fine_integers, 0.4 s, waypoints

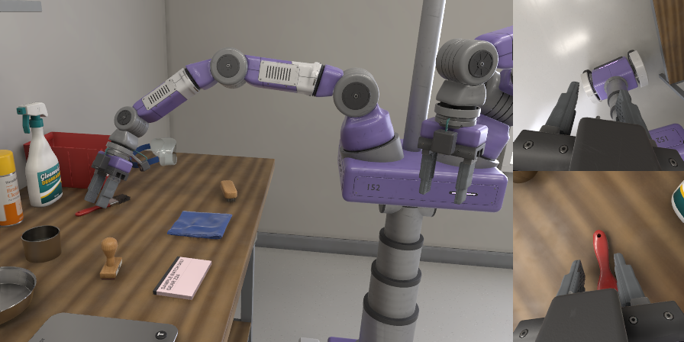R 182 -817 930, 48 -29 -83, -51 -86 0, 42. L 420 -42 1113, 0 0 -100, -58 -82 0, 51. Camera 1186 -284 1404, -93 -11 -34, -13 99 3
18173,-81704,92968,27568,-7623,8492,4168,41979,-4212,111280,-29918,9513,-19,5118

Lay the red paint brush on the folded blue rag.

18073,-82085,92198,27561,-7617,8493,4168,41991,-4214,111280,-29913,9529,15,5118
